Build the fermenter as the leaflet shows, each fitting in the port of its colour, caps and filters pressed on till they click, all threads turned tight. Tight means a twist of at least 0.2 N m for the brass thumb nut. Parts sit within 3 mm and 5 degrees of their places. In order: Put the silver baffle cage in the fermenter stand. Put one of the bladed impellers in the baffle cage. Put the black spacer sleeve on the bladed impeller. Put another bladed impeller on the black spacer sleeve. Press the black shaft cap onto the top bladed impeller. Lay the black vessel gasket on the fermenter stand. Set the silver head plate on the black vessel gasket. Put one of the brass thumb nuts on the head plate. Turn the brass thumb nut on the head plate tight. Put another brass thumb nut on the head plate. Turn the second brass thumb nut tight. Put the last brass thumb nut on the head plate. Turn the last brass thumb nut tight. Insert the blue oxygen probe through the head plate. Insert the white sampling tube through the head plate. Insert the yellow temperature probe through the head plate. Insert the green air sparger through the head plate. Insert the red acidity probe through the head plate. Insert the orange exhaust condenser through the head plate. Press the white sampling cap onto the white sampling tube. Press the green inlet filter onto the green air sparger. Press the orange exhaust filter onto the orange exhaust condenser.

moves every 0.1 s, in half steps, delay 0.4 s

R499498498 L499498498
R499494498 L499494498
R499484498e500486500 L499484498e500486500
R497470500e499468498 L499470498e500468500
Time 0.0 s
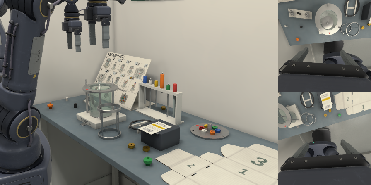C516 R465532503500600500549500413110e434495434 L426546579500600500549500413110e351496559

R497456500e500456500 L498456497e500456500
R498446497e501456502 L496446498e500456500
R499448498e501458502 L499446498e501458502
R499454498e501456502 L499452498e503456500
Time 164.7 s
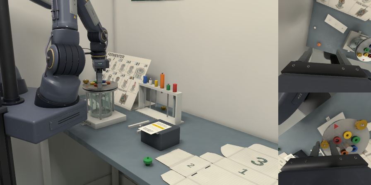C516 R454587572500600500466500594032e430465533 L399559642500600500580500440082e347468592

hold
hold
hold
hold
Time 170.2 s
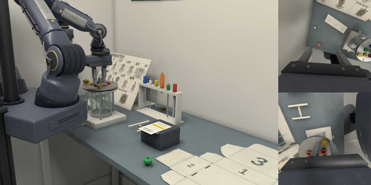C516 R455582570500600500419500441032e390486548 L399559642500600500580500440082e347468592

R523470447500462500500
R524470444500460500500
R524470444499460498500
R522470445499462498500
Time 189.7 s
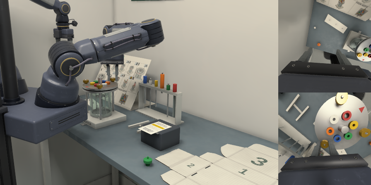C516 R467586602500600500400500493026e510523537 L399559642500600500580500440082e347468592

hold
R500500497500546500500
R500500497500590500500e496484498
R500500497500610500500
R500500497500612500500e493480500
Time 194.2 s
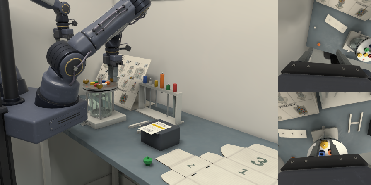C516 R467587602500600500566500424032e496495537 L399559642500600500580500440082e347468592

R499500498500386500500
R499500498500384500500
R499498498500388500500e517530500
R497498500500386500500
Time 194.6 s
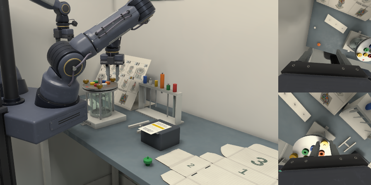C516 R467587602500600500600500496032e500501537 L399559642500600500580500440082e347469592

R499500498500386500500e517532500
R499498498500386500500
R499498498500386500500e512530504
R499500498500386500500
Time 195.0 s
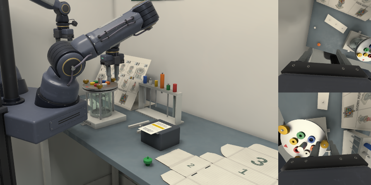C516 R467587602500600500570500571032e504507536 L399559642500600500580500440082e347468592

R499500498500388500500e511530502
R499498498500388500500
R499498498500386500500e512528499
R499498498501384502500
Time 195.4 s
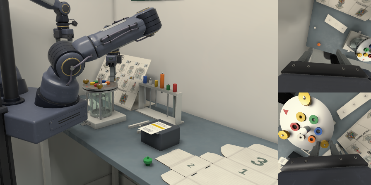C516 R467587602500600500495500600032e507513536 L399559642500600500580500440082e347468592

R499500498500388500500e508526501
R499500498500386500467
R499500498500386500500e507526503
R499498498500392500500
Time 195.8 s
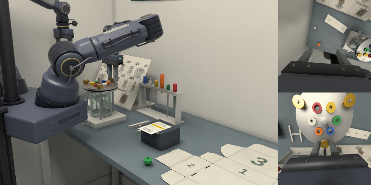C516 R467587602500600500424500565032e509518537 L399559642500600500580500440082e347468592

R499498498500432500500
R497498500500474500500
hold
hold
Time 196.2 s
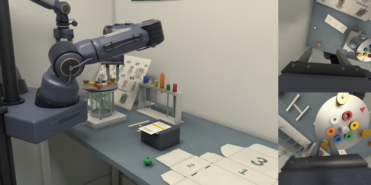C516 R467587602500600500401500488032e510523537 L399559642500600500580500440082e347469592

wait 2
R500498500502546499500e500498500
R500498500502592499500
R500498500500614500500e496480498
R500498500500616500500
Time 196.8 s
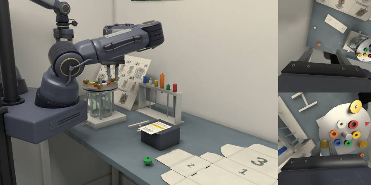C516 R467587602500600499405500468025e510524537 L399559642500600500580500440082e347469592

R500498500502616499500e493478497
R500498500502614499500
R502498499500616500500e492476499
R502498499500618500500
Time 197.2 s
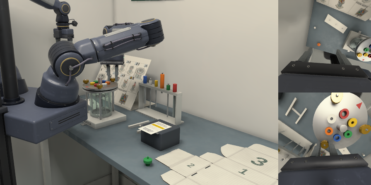C516 R467587602500600500402500518025e510522537 L399559642500600500580500440082e347468592

R502498499499616498500e490472500
R502498499499618498500
R502498499499616498500e488476501
R502498499499616498500
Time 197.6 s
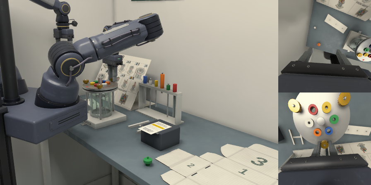C516 R467587602499600500446500584025e508517536 L399559642500600500580500440082e347468592

R502498499499616498500e487474502
R500498497499616498500
R500498497499616498500e485474503
R500498497499616498500
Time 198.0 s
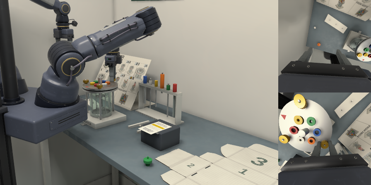C516 R467587602499600500525500597025e506511536 L399559642500600500580500440082e347468592

R500498497500616500500
R500498497500612500500e484476502
R500498497500614500500
R500498497500614500500
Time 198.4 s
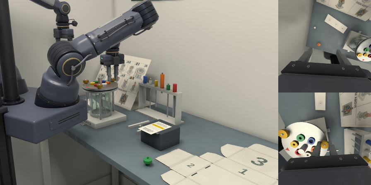C516 R467587602500600500588500547025e503506536 L399559642500600500580500440082e347468592

R500498497500612500500e481476504
R500498497500614500500
R499498498500612500500e479478505
R499498498500616500500
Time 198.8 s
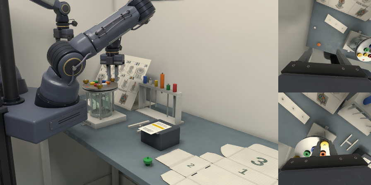C516 R467587602500600500594500466025e499500537 L399559642500600500580500440082e347468592

R499498498500612500500e477478506
R499500498500612500510
R499498498500614500507e477480506
R499498498500606500500
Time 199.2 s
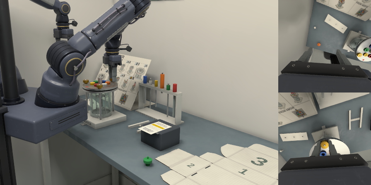C516 R467587602500600500539500408025e495494537 L399559642500600500580500440082e347468592

R499498498500570500500
hold
hold
R500500497500492500500
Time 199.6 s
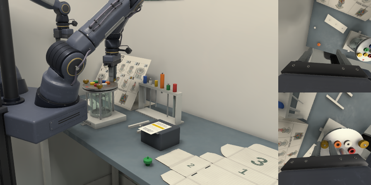C516 R467587602500600500460500408031e490489538 L399559642500600500580500440082e347468592

R499500498500454500500
R499500498500412500500e522522499
R499498498500392500500
R502498499500388500500e528528498
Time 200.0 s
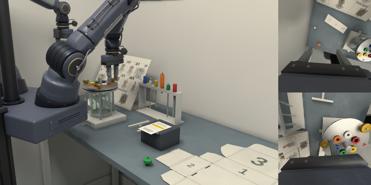C516 R467587602500600500434500425032e488487538 L399559642500600500580500440082e347468592

R499498498500388500500
R499500498500386500500e526528499
R499500498500386500500
R499500498500384500500e523530498
